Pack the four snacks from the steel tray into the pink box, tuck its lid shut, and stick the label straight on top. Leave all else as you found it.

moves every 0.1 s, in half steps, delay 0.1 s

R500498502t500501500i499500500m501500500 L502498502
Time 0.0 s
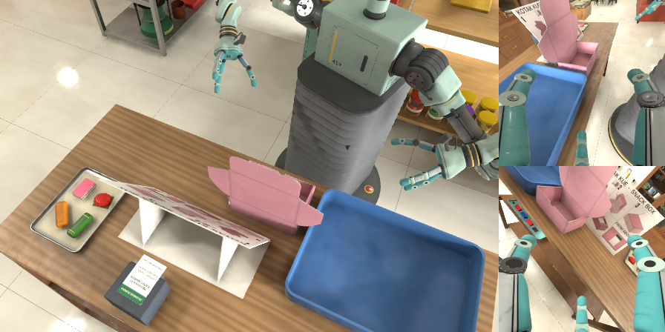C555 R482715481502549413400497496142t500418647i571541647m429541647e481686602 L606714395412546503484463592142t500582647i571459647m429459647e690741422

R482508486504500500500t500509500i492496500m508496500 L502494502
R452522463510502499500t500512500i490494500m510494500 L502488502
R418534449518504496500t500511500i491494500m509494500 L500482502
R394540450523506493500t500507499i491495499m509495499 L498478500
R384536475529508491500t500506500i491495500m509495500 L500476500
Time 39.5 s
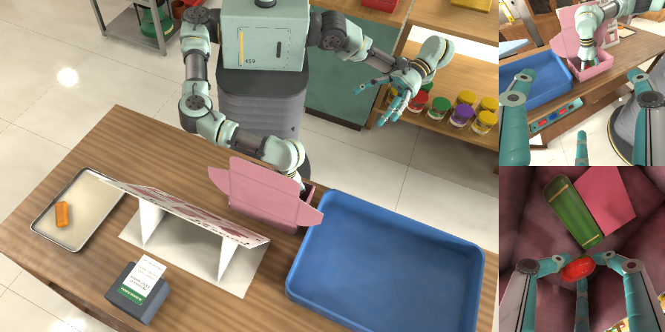C555 R527760400505600504541494591039t500473645i524513646m476514646e462695429 L593704441430546446429463560142t500582647i571459647m429459647e644734512

Rt500498500i502501500m499501500
Rt500496500i503502500m497502500
Rt500495500i504502500m496502501
Rt500495500i505503500m495502500
R498496502t500495501m496502501
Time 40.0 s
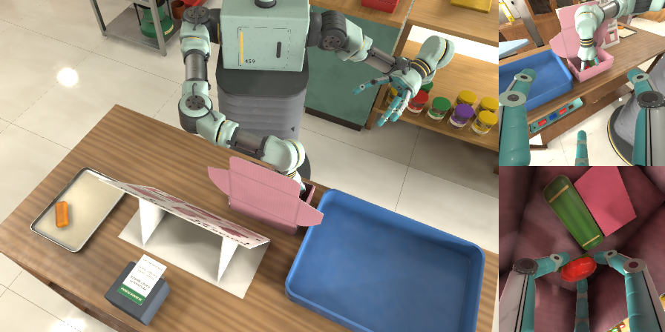C555 R527761400504600504541494591046t500469645i527515646m473516646e462695429 L593704441430546446429463560142t500582647i571459647m429459647e644734512

Ri503502501
Ri502502501m498501501
Rt500499500
Rt500499500
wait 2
R498478502
R498454502
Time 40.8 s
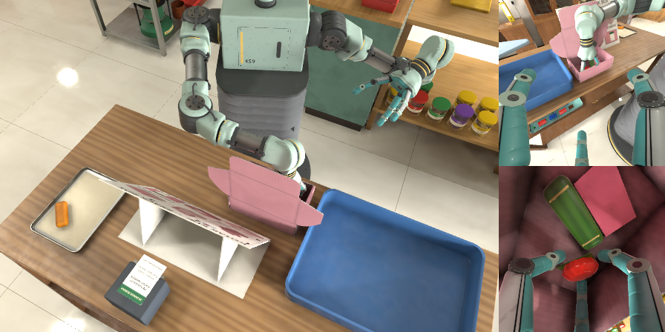C555 R527760400504600504541494591056t500464646i531518647m469518647e462695429 L593704441430546446429463560142t500582647i571459647m429459647e644734512

R494422505496494502500
R487398508493486507500
R473382513489476513500
R462374516486466518500
R446376518484462522500
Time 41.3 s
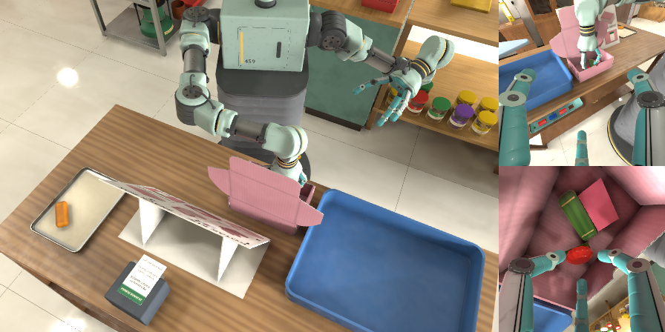C555 R526746400501600501535498593057t500464646i531518647m469518647e461684429 L593704441430546446429463560142t500582647i571459647m429459647e644734512

R436380521483460524500
R424388523483460524500
R414394522485458526500
R404402521485458526500
R398408520487460526500
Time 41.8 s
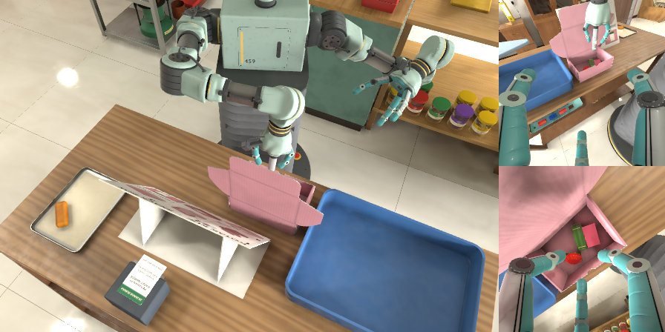C555 R513722403487598487507514599057t500464646i531518647m469518647e453661433 L593704441430546446429463560142t500582647i571459647m429459647e644734512

R390416521487460526500
R383422519489460527500e421428549
R377428518489460527500
R373434516489460527500
R367440513491460527500
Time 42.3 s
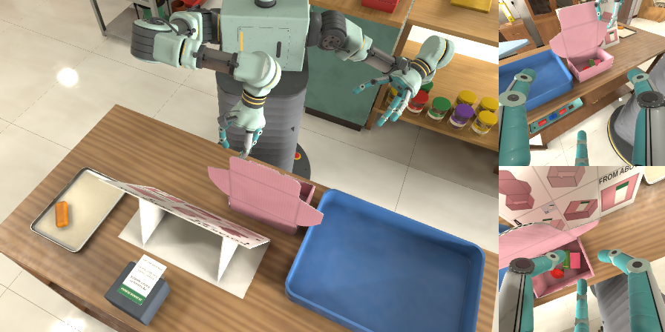C555 R490705406475593472475522595057t500464646i531518647m469518647e437644443 L593704441430546446429463560142t500582647i571459647m429459647e644734513

R362448512491460527500
R360454510493460527500
R358462508493460527500
R356468506495460527500
R354476504497460527500
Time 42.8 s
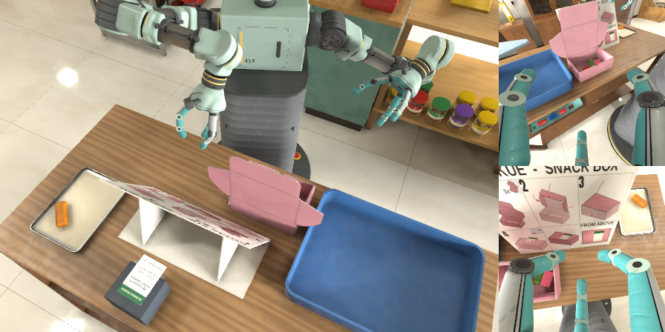C555 R462695408469585458446520582057t500464646i531518647m469518647e416635458 L593704441430546446429463560142t500582647i571459647m429459647e644734513

R353482503497460527500
R353488501499460526500
R353496497499458524500
R352502495501458524500
R352510493501458524500
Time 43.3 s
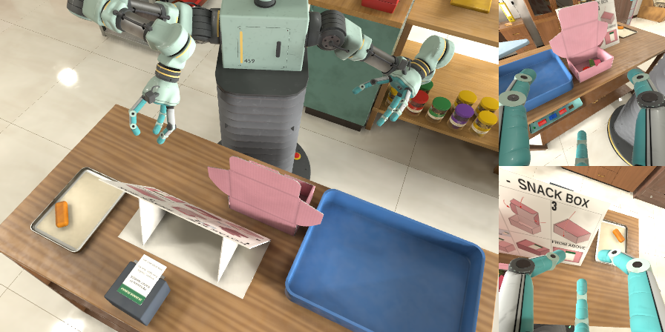C555 R433691407468579447422509562057t500464646i531518647m469518647e393639476 L593704441430546446429463560142t500582647i571459647m429459647e644734513

R354516490501458524500
R356526488501456524500
R357534484503456524500e430606572
R361542482505456524500
R365550479504456522500
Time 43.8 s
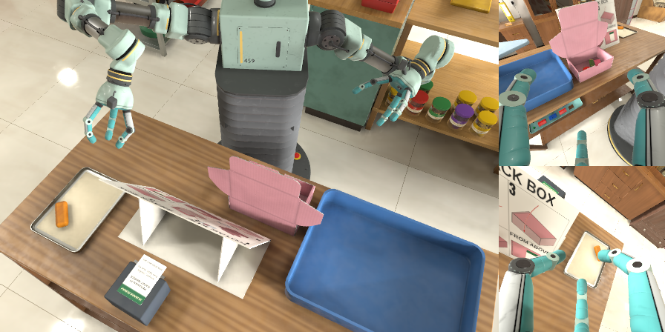C555 R403695404473574439407495535057t500464646i531518647m469518647e375656494 L593704441430546446429463560142t500582647i571459647m429459647e644734513

R373558476504454522500
R378566476504454520500
R386574475504454520500
R392582472506454519500e489556509
R402590469506454519500
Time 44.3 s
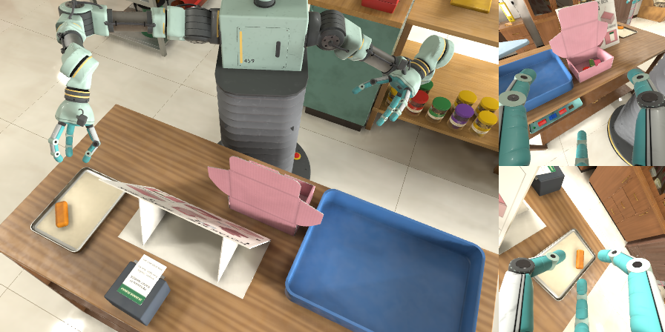C555 R378708398483573434402480504057t500464646i531518647m469518647e368673504 L593704441430546446429463560142t500582647i571459647m429459647e644734513

R412598466506454519500
R424606464506454517500
R435610463506454517500
R450608465504458516500
R462600470504462514500
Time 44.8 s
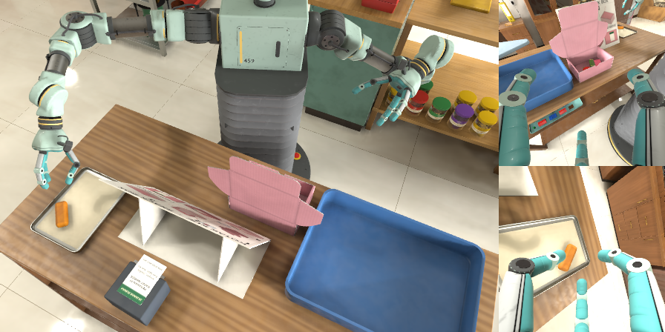C555 R360729391495576435409469471057t500464646i531518647m469518647e368680499 L593704441430547446429464560142t500582647i571459647m429459647e644734513

R475586475503468510500
R486570479501474508500
R492546487501482506500
hold
hold
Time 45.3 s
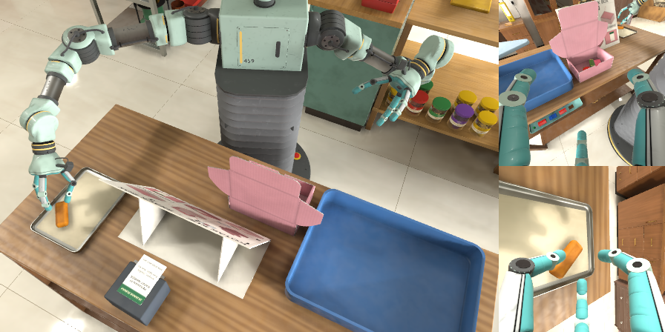C555 R355747385504577436420464451057t500464646i531518647m469518647e370685489 L593704441430547446429463560142t500582647i571459647m429459647e644734513

hold
hold
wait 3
R504496502
hold
hold
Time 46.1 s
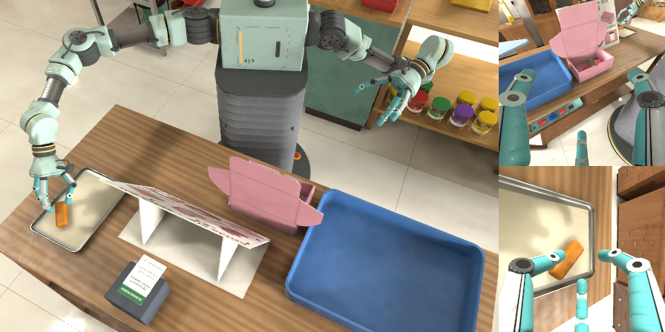C555 R355748385505577436421464450057t500464646i531518647m469518647e371686488 L593704441430547446429463560142t500582647i571459647m429459647e644734513

hold
R502514496502500500500t500499500i501500500m499501500
R503530490504498502500
R505542487
R505540487
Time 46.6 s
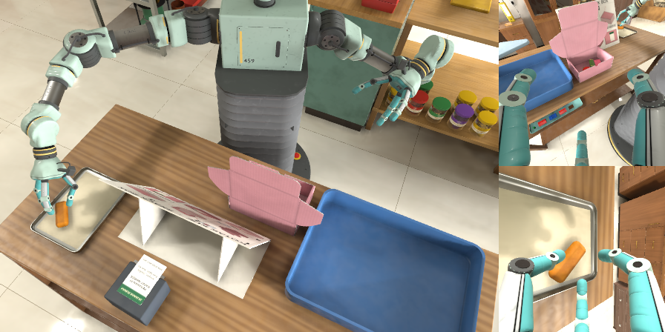C555 R355750384505578437422464449058t500463646i532518647m468519647e371687487 L593704441430547446429464560142t500582647i571459647m429459647e644734513

R501532494
R502522496
hold
R502504500
hold
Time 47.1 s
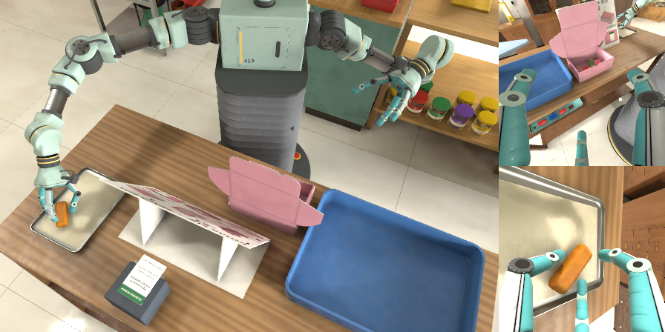C555 R355757382505578438422464449058t500463646i532518647m468519647e373690483 L593704441430547446429464560142t500582647i571459647m429459647e644734513

hold
hold
R500498502t500504500i496498500m504497500
R500500502t500511500i489494500m510494500
Rt500511500m511494500
Rt500501500i498499499m502499499
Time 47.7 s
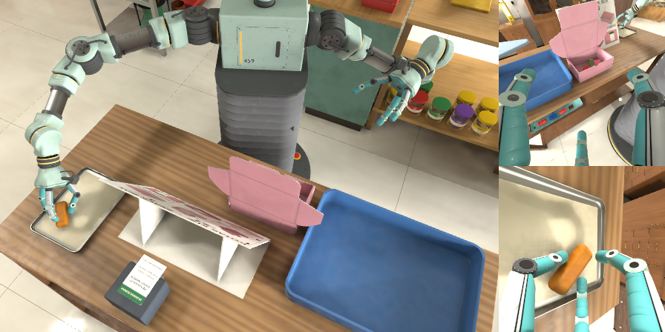C555 R355757382505578438422464449044t500470646i526515647m474515647e373690483 L593704441430547446429463560142t500582647i571459647m429459647e644734513

Rt500503499i495497498m506496498
Ri496498498m505496497
Rt500505499m505496498
R502494504i497499500
R502478504t500505499i498499500
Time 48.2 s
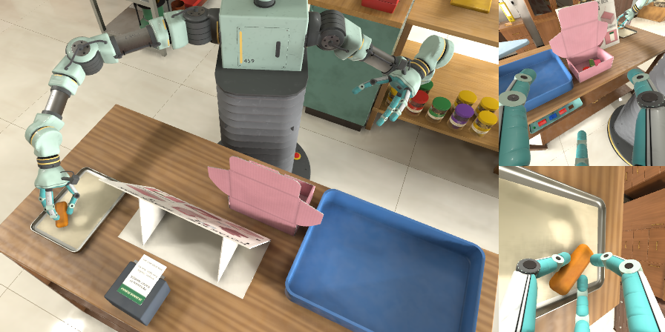C555 R355757382505578438422464449036t500472646i520512645m477514646e373690483 L593704441430547446429463560142t500582647i571459647m429459647e644734513

R505456506500498500500m504496499
R511426511500494498500e494464517 Le502498498
R524402519500490496500
R540384530502486496500
R557380538502486496500t500505499i499499500m505496499
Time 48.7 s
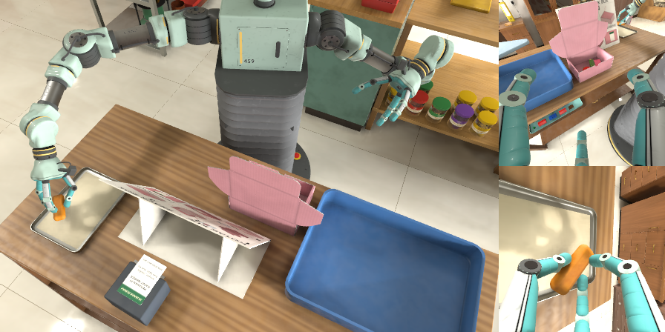C555 R358746383508578438423465446033t500473646i518511645m478514646e372685486 L593704441430547446429463560142t500582647i571459647m429459647e644734513

R571384544500484496500
R584392549499486494500
R596402549499486494500
R604412551497488494500m504495498
R614422549497488494500
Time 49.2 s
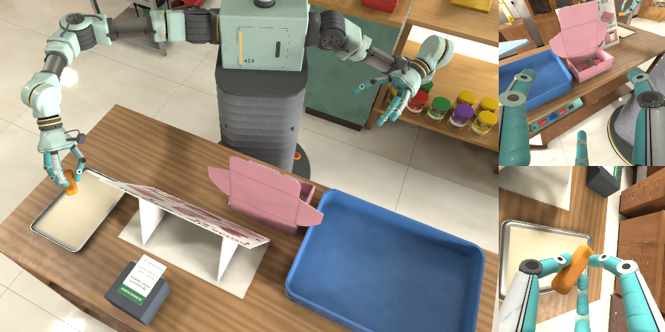C555 R373724392516578439428467439031t500474647i517510645m479514646e368679498 L593704441430547446429463560142t500582647i571459647m429459647e644734513

R618430549497488494500
R624438546497488494500
R628446542497490494500e499486512
R631454539498490496500
R633458537498492496500
